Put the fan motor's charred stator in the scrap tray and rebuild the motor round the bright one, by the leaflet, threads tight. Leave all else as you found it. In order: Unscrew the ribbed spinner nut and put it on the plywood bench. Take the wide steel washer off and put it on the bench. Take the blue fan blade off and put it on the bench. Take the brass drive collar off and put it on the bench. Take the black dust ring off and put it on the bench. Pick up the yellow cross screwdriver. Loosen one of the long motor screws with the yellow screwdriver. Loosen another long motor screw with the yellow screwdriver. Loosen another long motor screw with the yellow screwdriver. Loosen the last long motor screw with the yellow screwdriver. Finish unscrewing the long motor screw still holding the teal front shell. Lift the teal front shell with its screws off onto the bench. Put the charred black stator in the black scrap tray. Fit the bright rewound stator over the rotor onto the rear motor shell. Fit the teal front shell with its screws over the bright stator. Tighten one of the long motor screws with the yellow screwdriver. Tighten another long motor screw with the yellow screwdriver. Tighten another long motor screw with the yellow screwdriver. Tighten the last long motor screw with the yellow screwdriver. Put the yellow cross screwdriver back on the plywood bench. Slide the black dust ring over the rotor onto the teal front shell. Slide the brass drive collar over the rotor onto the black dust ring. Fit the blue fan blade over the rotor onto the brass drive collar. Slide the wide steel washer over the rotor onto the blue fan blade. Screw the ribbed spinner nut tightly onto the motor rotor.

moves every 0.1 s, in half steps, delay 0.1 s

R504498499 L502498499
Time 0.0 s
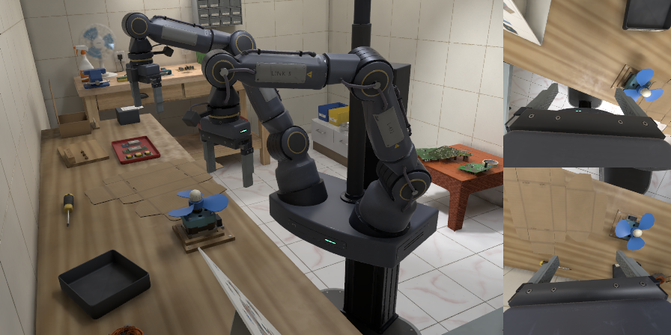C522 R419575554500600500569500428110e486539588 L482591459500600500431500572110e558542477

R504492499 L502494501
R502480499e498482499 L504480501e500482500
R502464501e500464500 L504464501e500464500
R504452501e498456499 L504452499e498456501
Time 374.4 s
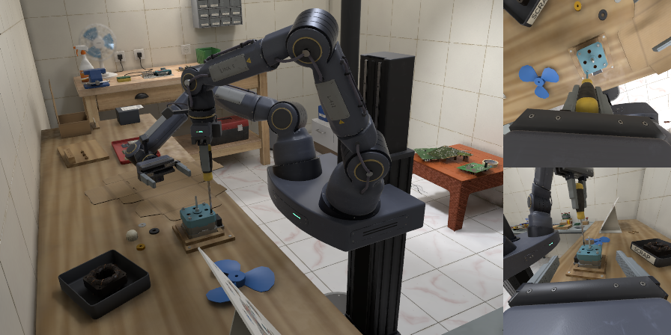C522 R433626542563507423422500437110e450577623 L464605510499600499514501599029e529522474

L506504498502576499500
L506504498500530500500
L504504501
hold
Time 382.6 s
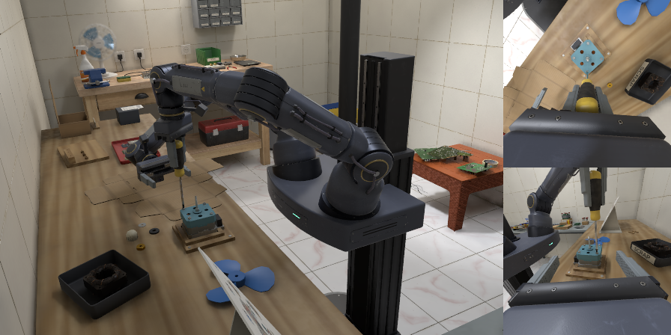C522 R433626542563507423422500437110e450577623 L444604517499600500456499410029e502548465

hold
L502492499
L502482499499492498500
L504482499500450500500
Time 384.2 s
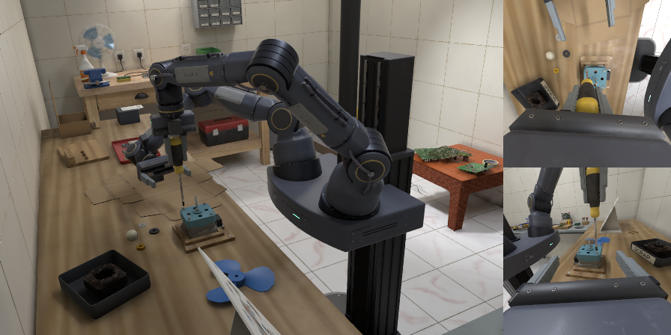C522 R433626542563507423422500437110e450577623 L443602518500600500585500553029e509535476

L502498499500380500500
L502498499500378500500
L504500499500380500500
L503500497501378502500
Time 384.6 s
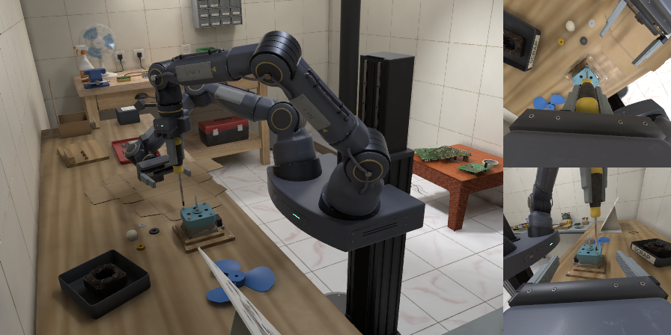C522 R433626542563507423422500437110e450577623 L443602518500600500512500599029e512531482

L503498497501380502500e507490519
L501498498500380500500
L501498498500376500500
L504498499500378500500
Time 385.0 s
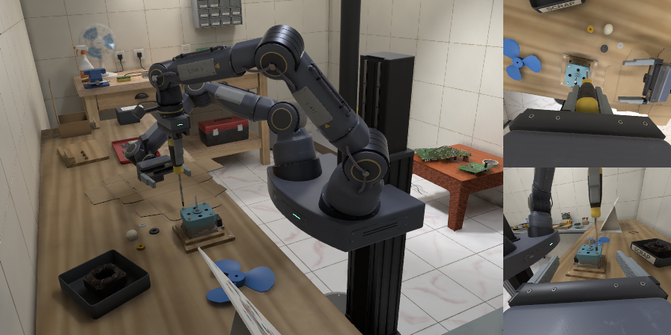C522 R433626542563507423422500437110e450577623 L443603517500600500438500578029e513530485

L506498498500382500500
L504500499500378500500
L504500499501380502500
L504498499501380502500
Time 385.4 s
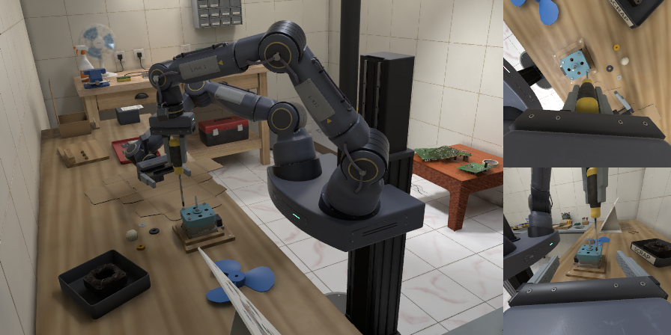C522 R433626542563507423422500437110e450577623 L443603517500600500401500490029e516527493

L504498499500378500500e506494523
L504498499500378500500
L504500499500388500500
L504508499500428500500
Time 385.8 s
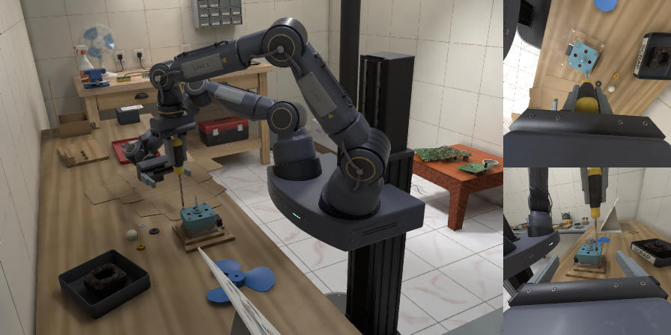C522 R433626542563507423422500437110e450577623 L444603517500600500444500417029e518525498

L502514499500482500500
L501510498500544500500
L504502499500596500500
L503502497500618500500
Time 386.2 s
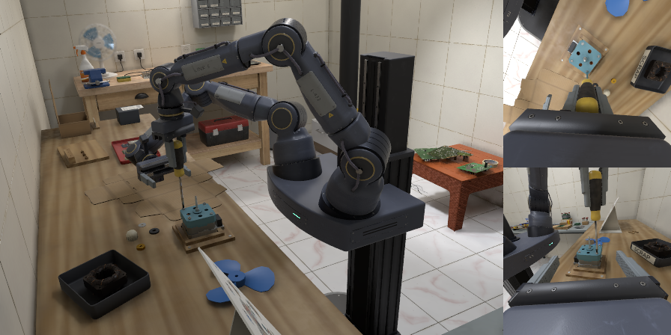C522 R433626542563507423422500437110e450577623 L443604517500600500426500432029e517526497

L501502498500622500500
L501502498500622500500
L502502499500622500500
L502502499502622499500
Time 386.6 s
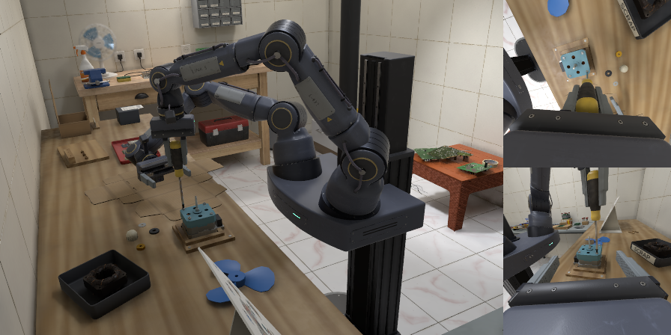C522 R433626542563507423422500437110e450577623 L443604517500600499401500515029e515527491

L502502499502624499500e484516463
L502502499502622499500
L502502501502622499500
L502502501500622500500
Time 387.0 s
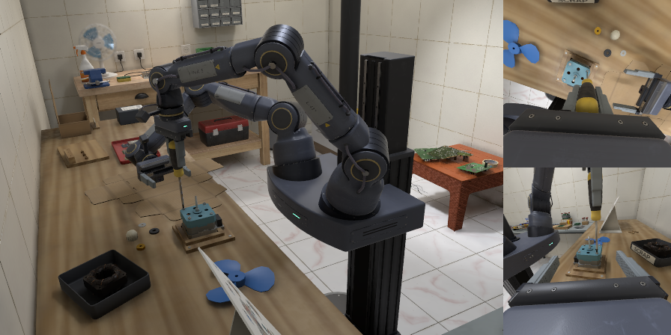C522 R433626542563507423422500437110e450577623 L443604517500600499450500586029e513530485

L502502501500624500500
L504504501502622499500
L504504499502620499500
L504504501502624499500
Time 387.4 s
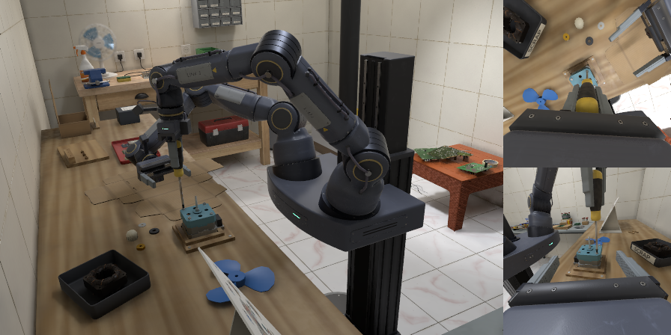C522 R433626542563507423422500437110e450577623 L443605518499600499536501593029e511532480

L504502501501624498500e482524472
L504502501499624498500
L506504498502624499500
L506502498502624499500
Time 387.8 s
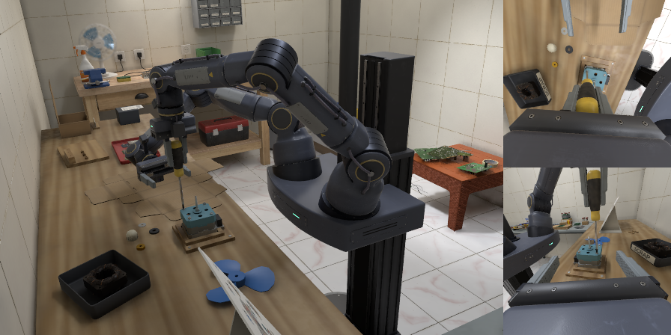C522 R433626542563507423422500437110e450577623 L443605518499600499595501531029e508536475

L506502498501626498500
L504502499499626498500
L505502497499624498500e483530475
L505502497502622499500
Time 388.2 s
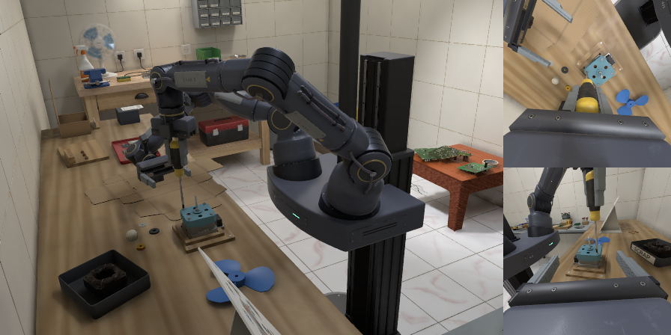C522 R433626542563507423422500437110e450577623 L443605518499600499582500443029e506541470

L505502497501622498500
L503502497499622498500
L503502497500624500500
L503504497500624500500
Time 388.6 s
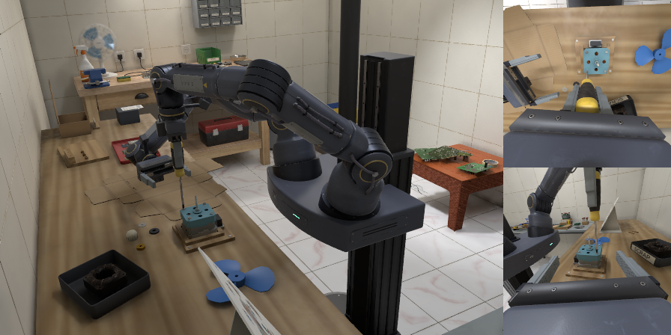C522 R433626542563507423422500437110e450577623 L444605518499600500508500400029e504545467

L503504497500614500500e483530484
L501502498499574498500
L501502498501528498500
hold
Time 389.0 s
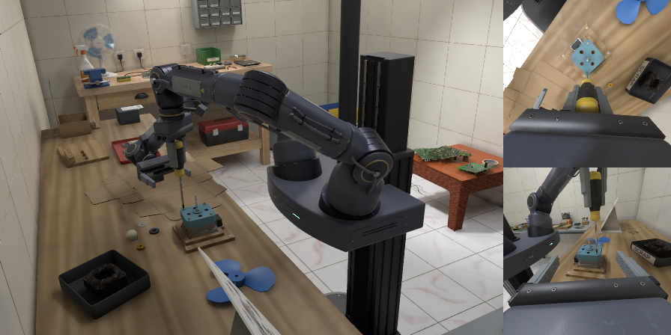C522 R433626542563507423422500437110e450577623 L443605518500600499455500411029e501549465

hold
L504492499
L504482499500494500500
L504482499500452500500
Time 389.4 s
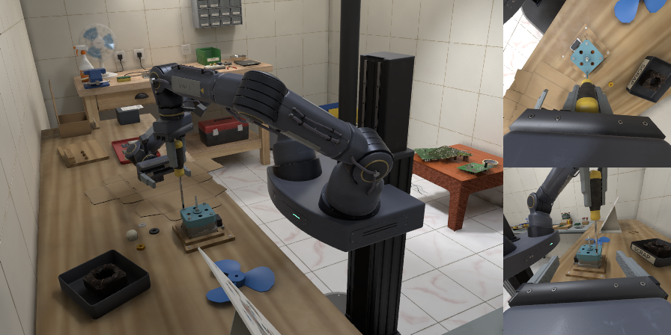C522 R433626542563507423422500437110e450577623 L444604518500600500455500411029e501549465

L504490499501406502500
L502496499501386502500
L502498499500380500500
L502498499500378500500e507484513
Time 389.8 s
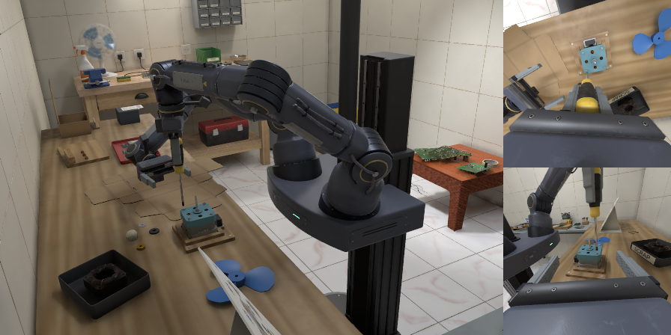C522 R433626542563507423422500437110e450577623 L444602518500600500532500405029e504543468

L502498499500380500500
L502500499500380500500
L502498499500380500500
L502498499500378500500
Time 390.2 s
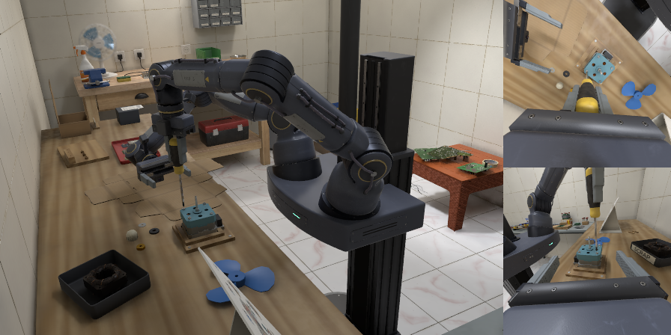C522 R433626542563507423422500437110e450577623 L443603518500600500594500466029e507539472

L502498499500380500500
L502498499500380500500e508488516
L502498499501378502500
L503500497500380500500
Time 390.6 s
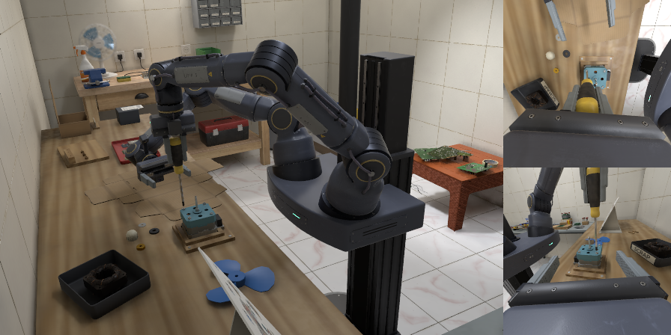C522 R433626542563507423422500437110e450577623 L443603518500600500585500553029e509535476

L504498499500380500500
L501498498500380500500
L501498498500380500500
L501498498500382500500
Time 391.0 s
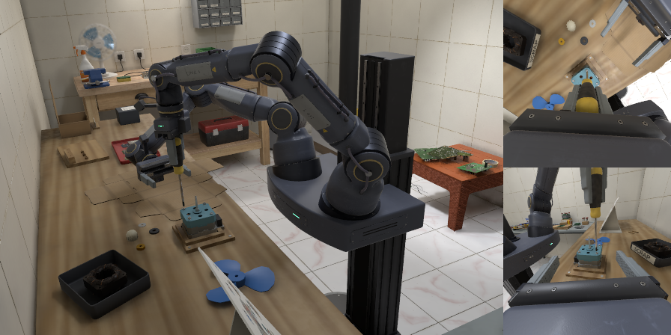C522 R433626542563507423422500437110e450577623 L443603518500600500512500599029e512532481

L504498499500380500500
L504498499500378500500e507492519
L503498497500378500500
L503498497501380502500
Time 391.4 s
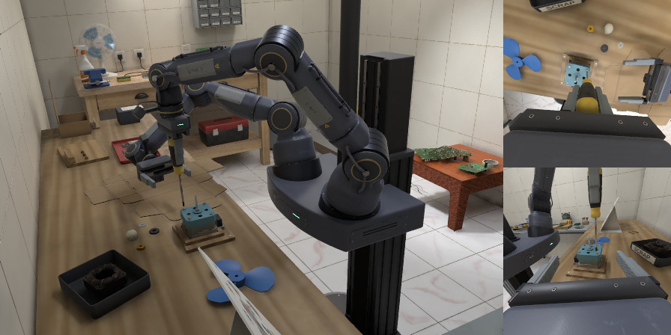C522 R433626542563507423422500437110e450577623 L443603517500600500430500571029e513529486

L504498499501380502500
L504500499500380500500
L504500499500380500500
L504498499500378500500
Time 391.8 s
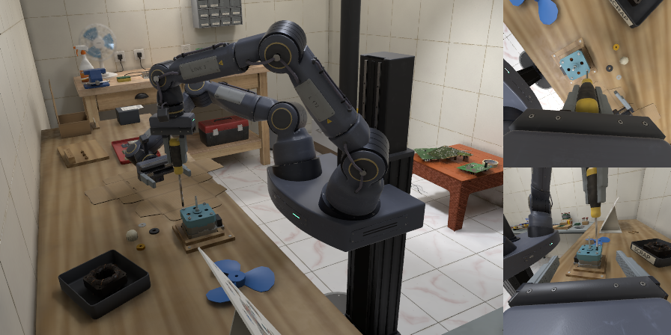C522 R433626542563507423422500437110e450577623 L443603517500600500401500489029e516527492

L504498499500382500500
L504500499500382500500
L504500499500388500500e502498524
L502506499500430500500
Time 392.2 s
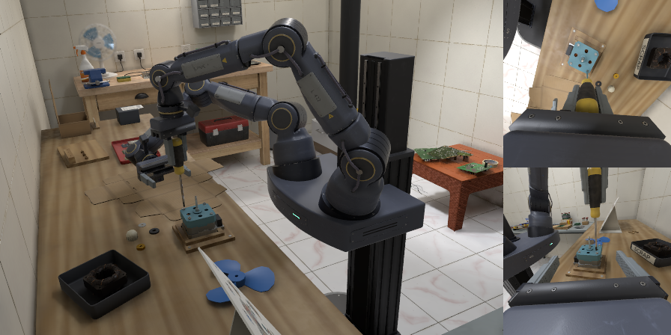C522 R433626542563507423422500437110e450577623 L444603517500600500445500416029e518526498

L502514499500484500500
L503510497500546500500
L503506497500596500500
L503506495500620500500
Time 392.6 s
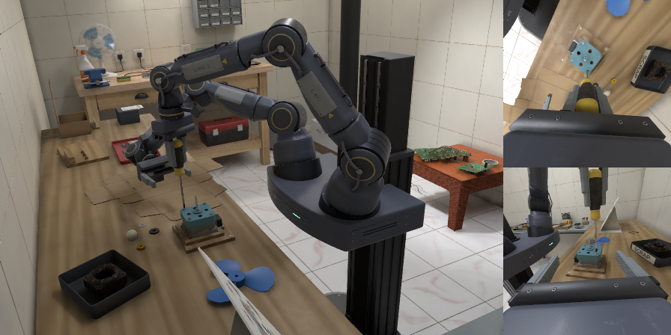C522 R433626542563507423422500437110e450577623 L443604518500600500435500424029e517526498

L501506496498624501500
L501506498498624501500
L501506498500624500500
L501504496500620500500
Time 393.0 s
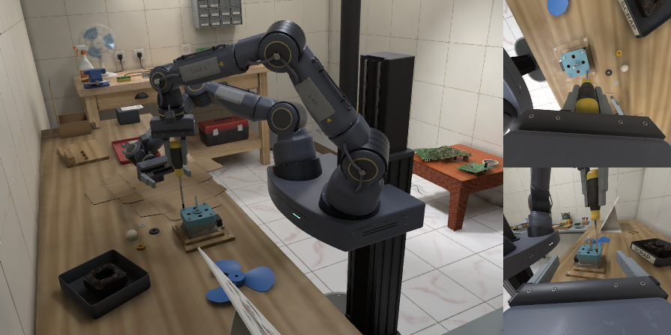C522 R433626542563507423422500437110e450577623 L443605518500600500401500515029e515528490

L501502496498624501500e485514467
L501502498499626502500
L501502498501622502500
L501500498501622502500
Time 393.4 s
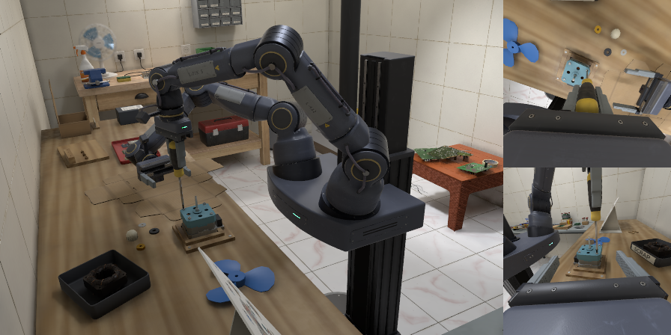C522 R433626542563507423422500437110e450577623 L443605518500600500441500581029e513530485

L500500500499620502500
L500500500501620502500
L500500500501624502500
L502500499501622502500
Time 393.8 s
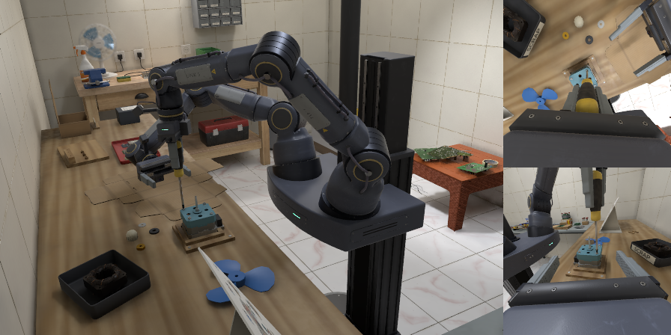C522 R433626542563507423422500437110e450577623 L443605518501600499537500593029e510533479

L502500501502622501500e488522470
L502500501502624501500
L502500501502620501500
L502500501502620501500
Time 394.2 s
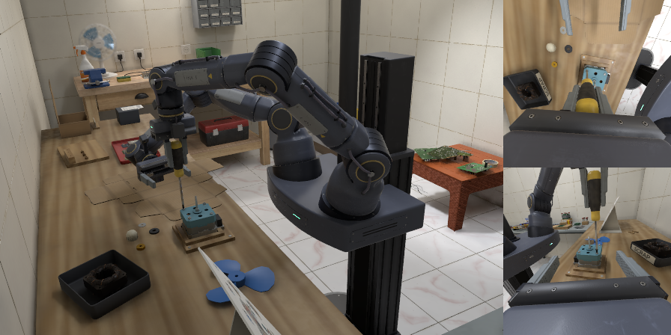C522 R433626542563507423422500437110e450577623 L443605518500600499592500540029e508536475

L504500501502624499500
L504500501504622499500
L504500501504622499500e485528473
L504500501502620499500
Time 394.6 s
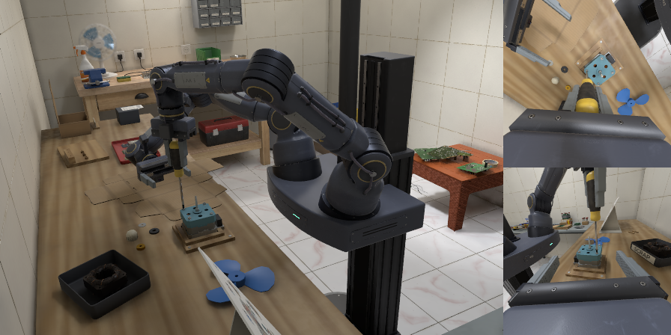C522 R433626542563507423422500437110e450577623 L443605518499600499583500444029e506541470

L504500501501622498500
L506500498501622498500
L506500498501622498500
L505500497501620498500e483532482
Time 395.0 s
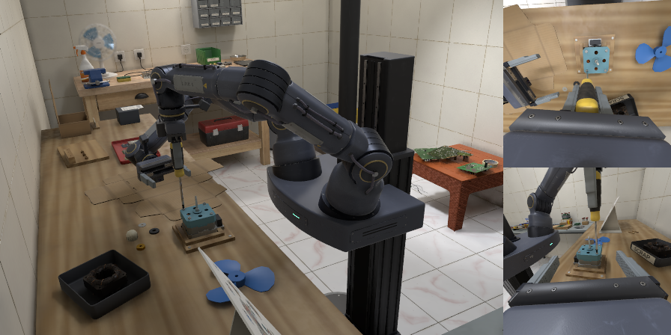C522 R433626542563507423422500437110e450577623 L443605518498600499507499400029e504545466

L503500497501614496500
L503500497501572496500
L506500498499524498500
L506500498499504498500
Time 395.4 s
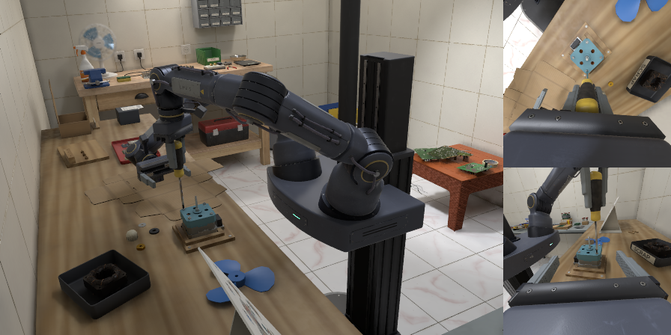C522 R433626542563507423422500437110e450577623 L443605518499600500454500411029e502549464

hold
hold
L506488498
L506480498499490498500
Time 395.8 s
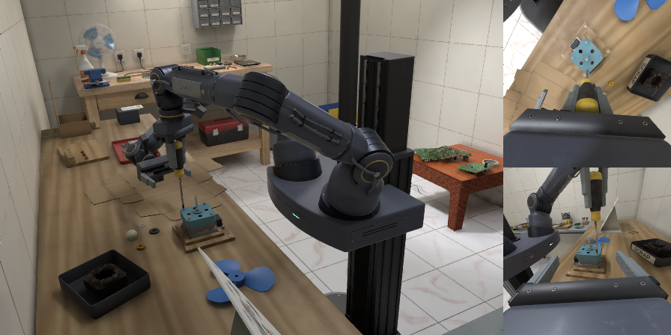C522 R433626542563507423422500437110e450577623 L443605517499600500454500411029e502549464

L504482499499450498500
L502492499500406500500
L502496499500384500500e509482510
L503498497500380500500
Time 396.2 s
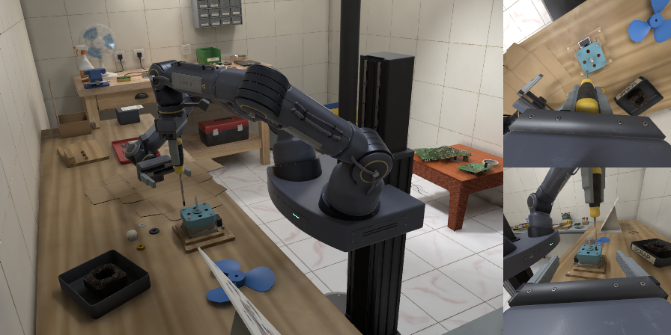C522 R433626542563507423422500437110e450577623 L444602517500600500511500401029e503545467

L501500498500380500500
L502498499500380500500
L504498499498380501500
L504498499498380501500e510482516
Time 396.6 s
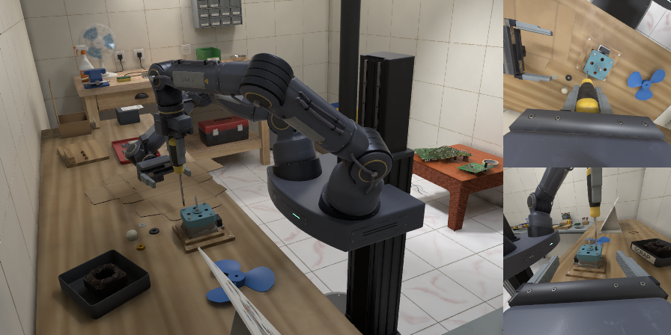C522 R433626542563507423422500437110e450577623 L443603517500600500577500437029e505541469

L504498499501378502500
L504500499501380502500
L504500501500380500500
L502498501500380500500
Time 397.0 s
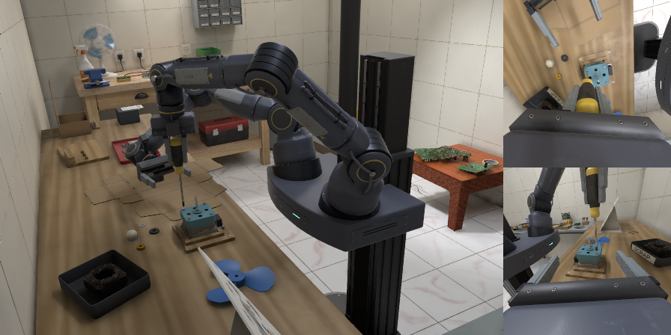C522 R433626542563507423422500437110e450577623 L444603517500600500594500533029e509536474

L502498499500382500500
L502498499500378500500e507490519
L502498499500380500500
L502498499500378500500
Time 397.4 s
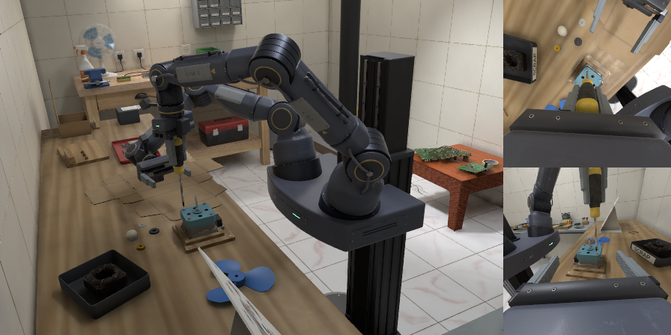C522 R433626542563507423422500437110e450577623 L444603518500600499533500594029e511533479

L502498499501380502500
L502498499501378502500
L502498499500380500500
L502500499500380500500
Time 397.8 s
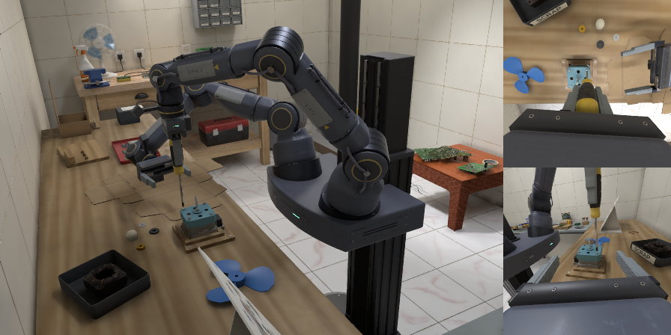C522 R433626542563507423422500437110e450577623 L443603518500600500447500585029e513530485

L502500499501380502500
L504498499501380502500e507492521
L501498498500380500500
L501500498500380500500
